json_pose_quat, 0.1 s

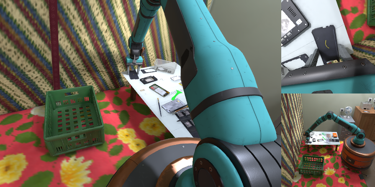R 945 -272 266, 0 0 -100, 25 97 0, 62. Camera 41 234 903, 66 -43 -62, -48 -87 10
{"arm": {"position": [0.945, -0.272, 0.266], "rotation": [0.001, 0.127, 0.992, 0.001], "gripper": 0.062}}

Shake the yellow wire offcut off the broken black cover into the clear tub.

{"arm": {"position": [0.946, -0.272, 0.271], "rotation": [0.002, 0.127, 0.992, 0.001], "gripper": 0.053}}
